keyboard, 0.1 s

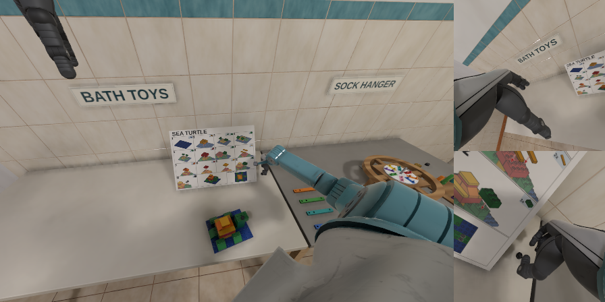R 201 601 596, 0 100 0, 4 0 100, 15, tips 18 26 106, 17 68 108, 6 43 74. L -246 37 266, 0 100 0, 63 0 -77, 96, tips 15 12 123, 21 -106 124, 4 -106 125. Base. Camera 635, 0 62 79, 100 0 0

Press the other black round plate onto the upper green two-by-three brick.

R> d1 f10 w1 x1
